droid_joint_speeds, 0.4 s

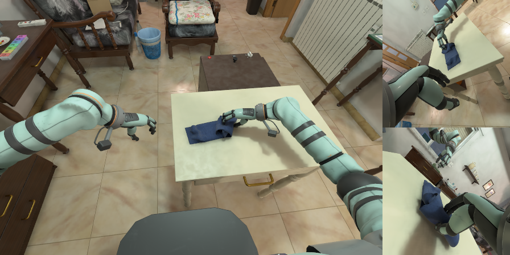R joints 25 44 -18 87 122 -70 -50, 490 -205 821, 12 40 -91, 27 87 42, 27, tips 13 19 104, 17 58 105, 3 58 106. L joints 47 56 -45 121 88 -73 22, 423 113 897, 0 0 -100, -45 89 0, 40, tips 12 -13 105, 18 -66 106, 3 -66 105. Torso joints 241. Base. Head -6 49. Camera 134 -8 1354, 55 -7 -83, -10 -99 1

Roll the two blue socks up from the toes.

[0.07, 0.05, -0.07, 0.01, -0.05, -0.04, 0.09, 0.93, 0.000, 0.012, 0.002, 0.000, -0.013, 0.001, 0.000, -0.014, -0.001, 0.00, 0.00, 0.00, 0.00, 0.00, 0.00, 0.00, 0.50, 0.000, 0.000, 0.000, 0.000, 0.000, 0.000, 0.000, 0.000, 0.000, 0.000, 0.000, 0.000, 0.000, 0.00, 0.00]
